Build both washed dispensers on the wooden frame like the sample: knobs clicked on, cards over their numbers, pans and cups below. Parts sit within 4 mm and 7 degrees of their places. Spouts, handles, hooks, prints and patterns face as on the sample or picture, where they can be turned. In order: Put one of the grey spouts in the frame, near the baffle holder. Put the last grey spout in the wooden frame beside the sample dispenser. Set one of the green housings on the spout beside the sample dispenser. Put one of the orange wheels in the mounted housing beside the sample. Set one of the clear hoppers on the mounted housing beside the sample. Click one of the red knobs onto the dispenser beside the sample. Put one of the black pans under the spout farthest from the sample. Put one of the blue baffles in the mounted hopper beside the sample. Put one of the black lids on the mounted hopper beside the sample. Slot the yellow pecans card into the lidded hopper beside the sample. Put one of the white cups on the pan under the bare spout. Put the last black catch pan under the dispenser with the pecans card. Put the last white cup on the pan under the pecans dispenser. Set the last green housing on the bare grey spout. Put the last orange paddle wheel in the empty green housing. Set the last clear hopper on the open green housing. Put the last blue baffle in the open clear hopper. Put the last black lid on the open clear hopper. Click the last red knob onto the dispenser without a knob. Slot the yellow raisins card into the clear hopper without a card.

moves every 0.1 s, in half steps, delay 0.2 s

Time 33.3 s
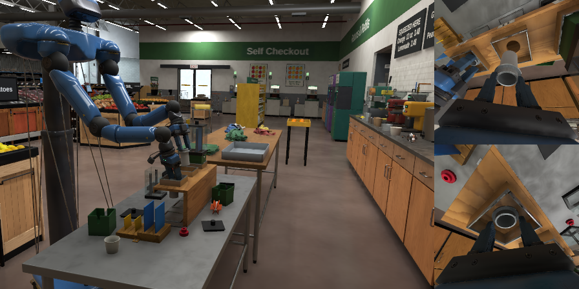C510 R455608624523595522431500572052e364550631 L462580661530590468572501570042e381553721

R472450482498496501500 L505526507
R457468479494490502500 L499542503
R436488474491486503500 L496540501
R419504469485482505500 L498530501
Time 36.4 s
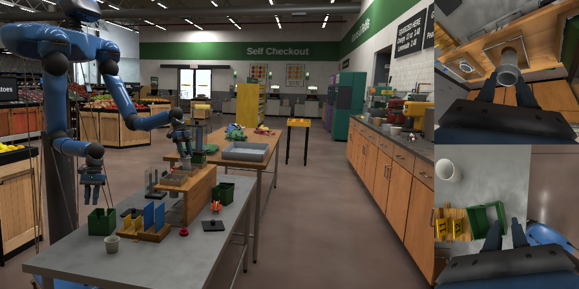C510 R369628585499595469400500503024e304569649 L464590663528590466573503568042e380554723

L497510497
L497510497497500499500
L499510498
L498508501500502500500
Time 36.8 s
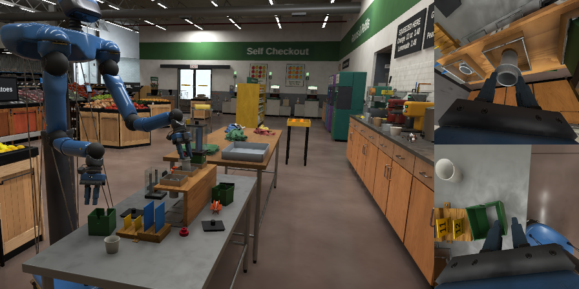C510 R369628585499595469400500503024e304569649 L464592663528590466574503568042e380554723

L495506504
L495506504
L500510500503500503500
L504510494506500506500
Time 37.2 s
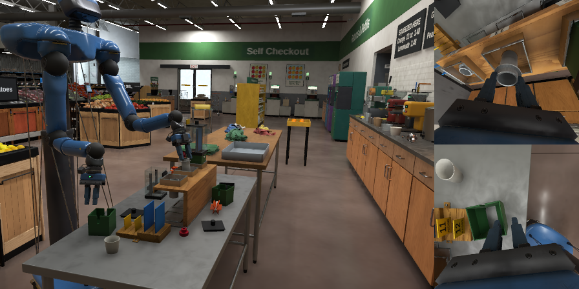C510 R369628585499595469400500503024e304569649 L463594663528589465574503567042e379555724

L504514494507500508500
L503516497505500507500
L502502499497500499500
hold
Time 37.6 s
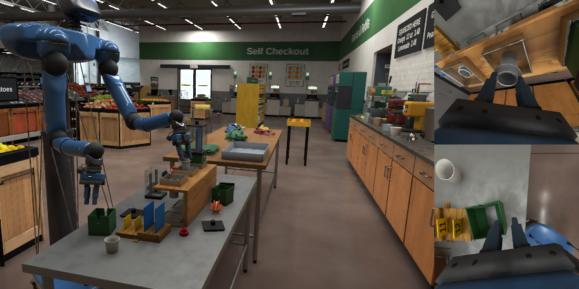C510 R369628585499595469400500503024e304569649 L463594662526591469574502567042e382553722

hold
hold
L500504500
hold
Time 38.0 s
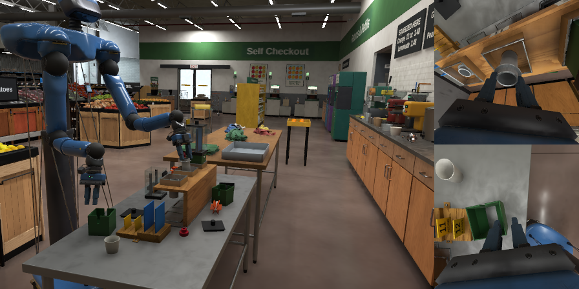C510 R369628585499595469400500503024e304569649 L464594662527591468574502567042e381554723

L500498500
L500492500
L503484501497500499500
L501480502497500497500
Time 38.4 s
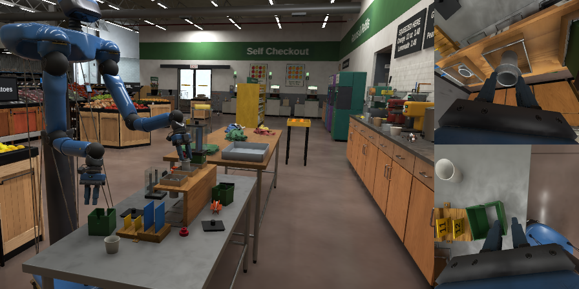C510 R369628585499595469400500503024e304569649 L463593663526591468574502567042e381554723

L499482503497500497500
hold
hold
hold
